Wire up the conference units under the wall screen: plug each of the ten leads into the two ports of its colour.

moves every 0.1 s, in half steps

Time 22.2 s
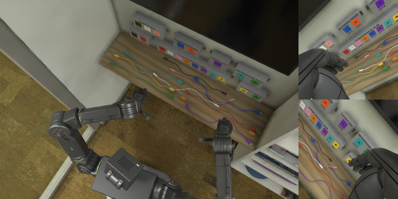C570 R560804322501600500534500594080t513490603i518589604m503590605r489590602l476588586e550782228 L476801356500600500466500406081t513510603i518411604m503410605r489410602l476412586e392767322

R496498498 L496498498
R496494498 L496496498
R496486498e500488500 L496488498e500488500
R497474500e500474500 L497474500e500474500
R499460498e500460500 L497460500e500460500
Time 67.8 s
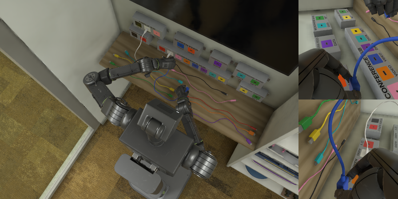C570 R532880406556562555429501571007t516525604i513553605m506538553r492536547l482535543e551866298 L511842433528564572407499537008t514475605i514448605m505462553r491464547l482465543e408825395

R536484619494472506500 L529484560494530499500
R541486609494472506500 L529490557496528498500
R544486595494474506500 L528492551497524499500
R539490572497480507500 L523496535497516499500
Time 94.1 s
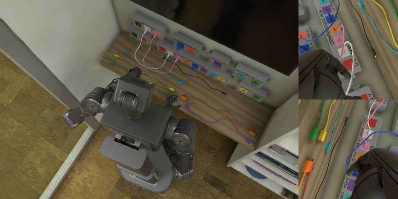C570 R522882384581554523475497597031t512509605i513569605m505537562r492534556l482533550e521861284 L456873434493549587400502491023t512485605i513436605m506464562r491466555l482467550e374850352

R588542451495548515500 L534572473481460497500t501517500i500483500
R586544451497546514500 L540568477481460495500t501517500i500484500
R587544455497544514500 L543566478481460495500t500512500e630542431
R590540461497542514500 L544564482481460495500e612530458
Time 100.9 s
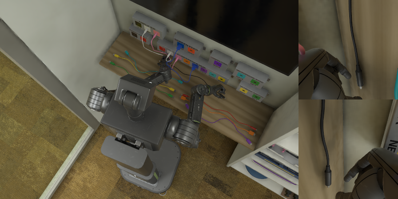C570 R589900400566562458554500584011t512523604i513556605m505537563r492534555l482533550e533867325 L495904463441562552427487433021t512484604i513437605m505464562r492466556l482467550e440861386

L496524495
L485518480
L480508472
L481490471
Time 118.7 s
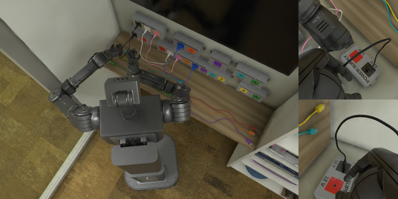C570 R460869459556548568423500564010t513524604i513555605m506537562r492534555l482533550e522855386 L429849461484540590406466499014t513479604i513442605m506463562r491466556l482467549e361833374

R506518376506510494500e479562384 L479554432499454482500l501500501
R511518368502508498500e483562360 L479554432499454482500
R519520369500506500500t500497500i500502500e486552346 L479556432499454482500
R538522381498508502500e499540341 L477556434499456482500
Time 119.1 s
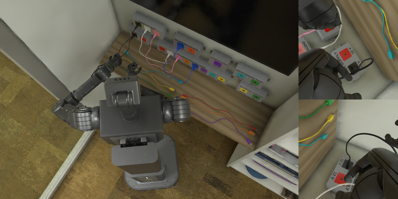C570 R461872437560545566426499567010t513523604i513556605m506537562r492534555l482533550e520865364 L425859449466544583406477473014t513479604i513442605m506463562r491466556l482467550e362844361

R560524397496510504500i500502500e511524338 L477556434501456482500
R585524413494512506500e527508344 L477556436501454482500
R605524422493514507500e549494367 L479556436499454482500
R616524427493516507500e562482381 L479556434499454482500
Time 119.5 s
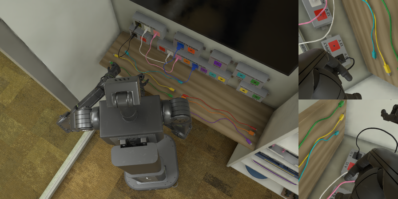C570 R474877421562550561431499572014t513521604i513557605m506537562r492534555l482533550e524868337 L420869438450549572415488449014t513479604i513442605m506463562r491466556l482467550e367853346

R618524431493516507500e556470376 L479556434499456482500
R614524433491516507500e550460380 L477554438501456482500
R605524436494514506500e554456400 L479550442501460484500
R584518449494512504500 L482538452501468488500
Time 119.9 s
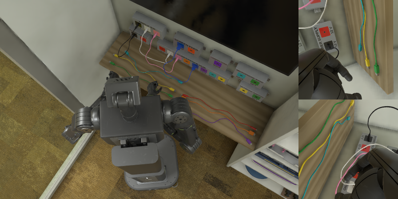C570 R494881409565555552437499578014t513521604i513558605m506537562r492534555l482533550e534862318 L415879427439555557430497429014t513479604i513442605m506463562r491466556l482467550e374858332

R561512465496508504500 L489528467501478492500
R533508483498506502500 L495514484500488496500
R515504493 L498508494500494498500
hold
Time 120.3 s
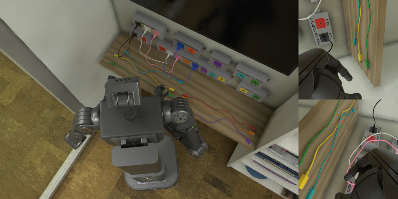C570 R501883404566557549440500580014t513521604i513558605m506537562r492534555l482533550e540858312 L414883422436557551438500422014t513479604i513442605m506463562r491466556l482467550e377860327

hold
hold
R500500498 L500498498
hold
R500502500
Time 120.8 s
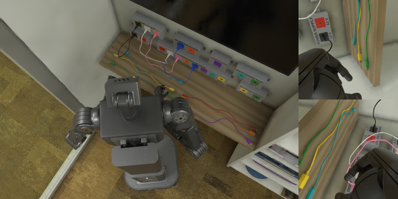C570 R501883404566557549441500580014t513521604i513558605m506537562r492534555l482533550e540858312 L414883422436557551438500422014t513479604i513442605m506463562r491466556l482467550e377860327

hold
R500502500
hold
R500500498
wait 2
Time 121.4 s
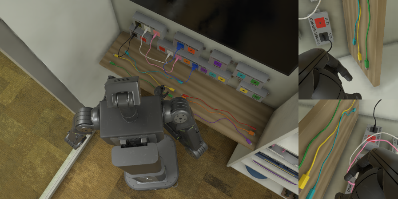C570 R501883404566557549441500580014t513521604i513558605m506537562r492534555l482533550e540858312 L414883422436557551438500422014t513479604i513442605m506463562r491466556l482467550e377860327

Le513504493
L502500500e536514473
Le562520457
Le578522450
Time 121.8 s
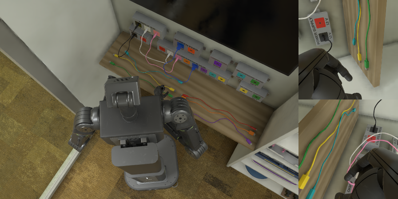C570 R501883404566557549441500580014t513521604i513558605m506537562r492534555l482533550e540858312 L414883422436558551438500422014t513479604i513442605m506463562r491466556l482467550e382861323

Le574518456
hold
L500500498500500500500
hold
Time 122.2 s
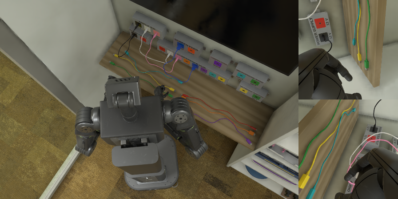C570 R501883404566557549441500580014t513521604i513558605m506537562r492534555l482533550e540858312 L414883422436558551438500422014t513479604i513442605m506463562r491466556l482467550e391864318

hold
hold
L500498500
B500502497
B498508488
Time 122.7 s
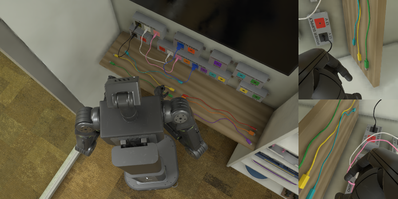C570 R501883404566557549441500580014t513521604i513558605m506537562r492534555l482533550e539858312 L414883422436558551438500422014t513479604i513442605m506463562r491466556l482467550e391864318

B497516475
B496525462
B495533451
B494539441
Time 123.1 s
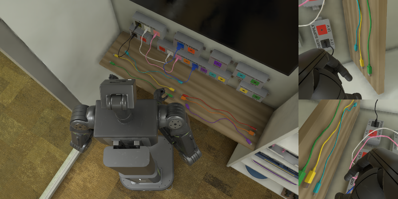C570 R501883398571557542449500586014t513521604i513558605m506537562r492534555l482533550e528858302 L415883425442558557430500429014t513479604i513442605m506463562r491466556l482467550e381864323

B493544433
B493548427
B493550423
B494550422
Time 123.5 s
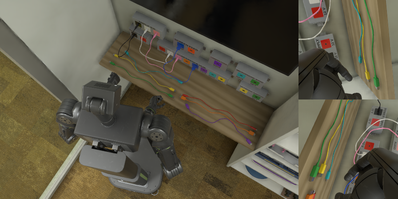C570 R496883384578557526469500595014t513521604i513558605m506537562r492534555l482533550e503858286 L418883429455558568416500445014t513479604i513442605m506463562r491466556l482467550e364864337

B493549424
B493547429
B494543435
B495537443
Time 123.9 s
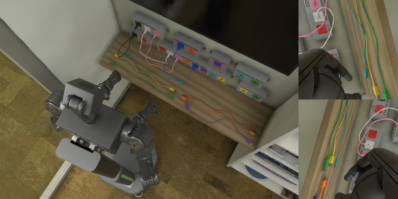C570 R488883373582557509490500599014t513521604i513558605m506537562r492534555l482533550e475858275 L422883433471558576407500464014t513479604i513442605m506463562r491466556l482467550e350864355

B495530453
B496523465
B498514478
B499506491
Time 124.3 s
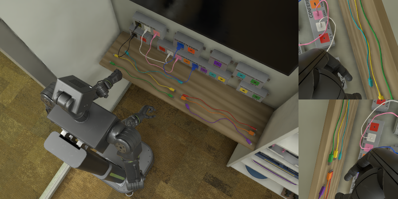C570 R484883368582557500500500600014t513521604i513558605m506537562r492534555l482533550e460858272 L424883435479558579403500474014t513479604i513442605m506463562r491466556l482467550e344864365

hold
hold
hold
hold
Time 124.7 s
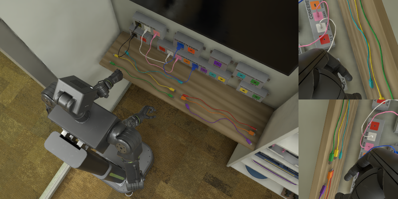C570 R484883368582557499501500600014t513521604i513558605m506537562r492534555l482533550e459858272 L425883435480558579403500475014t513479604i513442605m506463562r491466556l482467550e344864366

hold
R503506508500502500500 L496504505500494500500
R510514520501506502500 L495508510499488498500
R519530538499512503500 L491514523496476498500
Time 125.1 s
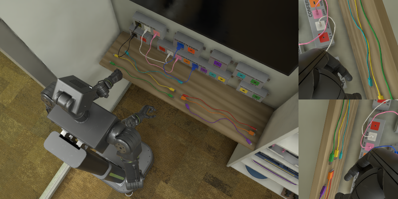C570 R485884369582557498502500600014t513521604i513558605m506537562r492534555l482533550e459859273 L424883436478558578404500472014t513479604i513442605m506463562r491466556l482467550e345864365

R528540556500518504500 L487520532493468497500
R532550569500522504500 L483526540493458497500e554514492
R537552576502524506500 L480530543493454497500e547512515
R540546581502524506500 L479530544493452497500e540510536
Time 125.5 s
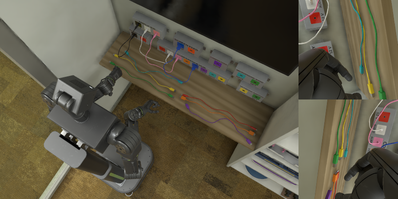C570 R490892380580559488515500599014t513521604i513558605m506537562r492534555l482533550e456865287 L421888442462561569412501452014t513479604i513442605m506463562r491466556l482467550e353866364

R544536584502524506500 L478530547492452495500e540508541
R549524588502522506500 L482528557495454496500e554508537
R551514588502520506500 L486528568496456498500e567508535
R552510590503520505500e524502615 L496528588496460498500e580504551
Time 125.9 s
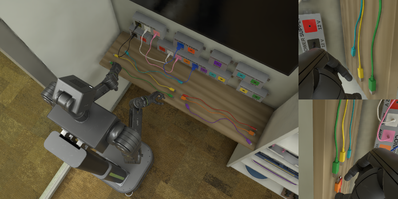C570 R498898394575562477529500596014t513521604i513558605m506537562r492534555l482533550e456868307 L417893452446565554429500429014t513479604i513442605m506463562r491466556l482467550e362868371

R551508588503520505500e541494614 L506528606499462498500e587496570
R550508587503518505500e551486610 L511526618500466500500
R548506579500516504500e557478601 L513522617500470500500
R539504561500514504500e549478580 L510516593500476500500
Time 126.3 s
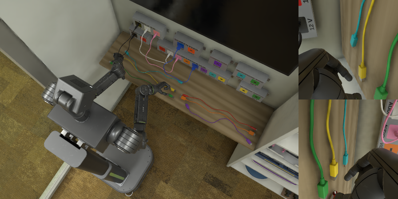C570 R507900410571564469540500592014t513521604i513558605m506537562r492534555l482533550e463866327 L418899471436565540447499415014t513479604i513442605m506463562r491466556l482467550e377866384

R526500540501510502500e538482556 L506510565502484499500
R513498520 L504504533502492499500
L501498513
hold
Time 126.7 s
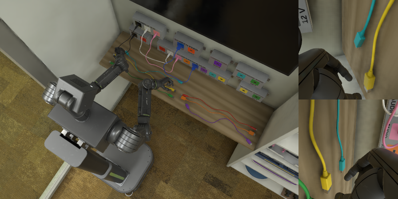C570 R510900415569564466544500590014t513521604i513558605m506537562r492534555l482533550e468864334 L419900479433565536453500412014t513479604i513442605m506463562r491466556l482467550e383863391

hold
hold
hold
hold
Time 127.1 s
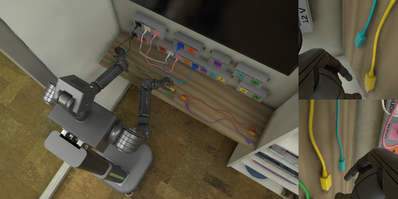C570 R510900415569565467544500590014t513521604i513558605m506537562r492534555l482533550e468864334 L419900480433565536453500412014t513479604i513442605m506463562r491466556l482467550e383863391

R502508499501504502500 L499508498500496500500
R502518499501510502500e509492518 L500518500500492500500
R503532501501512502500e516488525 L503532501500490500500
R506540501500512500500e515488528 L503538501501490502500
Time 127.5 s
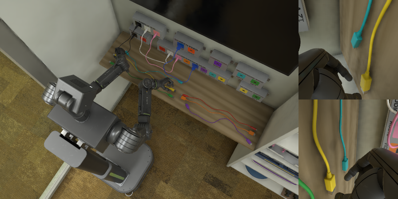C570 R511903415567565464547500588014t513521604i513558605m506537562r492534555l482533550e469863336 L419903480432565533456500410014t513479604i513442605m506463562r491466556l482467550e385862392

R506538501500508500500e511490524 L502536499
R502528499t500502500i500498500e510492515 L499528498500496500500t500497500i500503500
R499516498t500504500i500495500 L499516498t500495500i500505500
Li500505500
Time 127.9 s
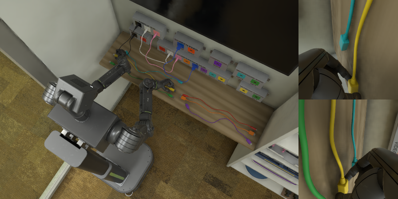C570 R511908416566565462551500586012t512522604i513557605m506537562r492534555l482533550e471862339 L420908480430565531459500409011t512477604i513443606m506463562r491466556l482467550e388861394

Rt500504501i500494500 L498504497500498500500t500495500i500506500
R501504497i501493500 Lt501495500i501508500
Rt501504500i501492499 Li501509499
Rt501506500i501491499 Lt501495500i502511499
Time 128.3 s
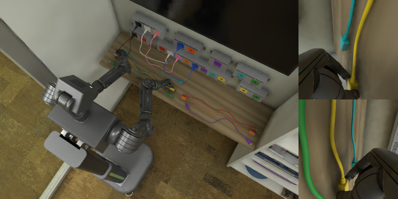C570 R511908416566565462550499586007t512525605i512554606m506537562r492534555l482533550e471862339 L420908480430565531460501408005t512472605i512445607m506463562r491466556l482467550e388861394

R501502494t501506500i502490499 Lt501495500i502512499
R500498493t501506500 L495498496t501497499i502509498
R499482484t501504499i502491498 L491484489497502499500t501492497i502514495m500500499r500500498l500500499
R496464474498498501500t501509496i502487495m500500499r500500499l500500499 L486464478498506501500t502485494i503517493m500500497l500500498
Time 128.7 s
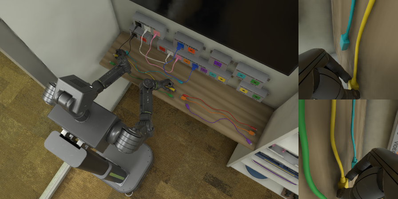C570 R511908415566565462550500586004t512528606i513551607m506537562r492534555l482533550e471862338 L419908480430565531460500409004t512473605i513450607m506463562r491466555l482467550e387861393

R487440454500492500500t501515494i502484494m500500497r500500497l500500498e486524438 L477440456500514500500i502513494r500500497
R479426433501486502500t501514495i501488495e469528413 L466426432500522500500t502485495i502511496m500500497l501500498
R475424416500482500500t501515495i502487495m500500497l500500498e461528397 L454424409500530500500i502513495m500500497r500500498l501500498
R472430411500478500500t502516494i503485494m500500497r500500498l501500498e473520394 L451430394500536500500t502485495i503516495r500500498
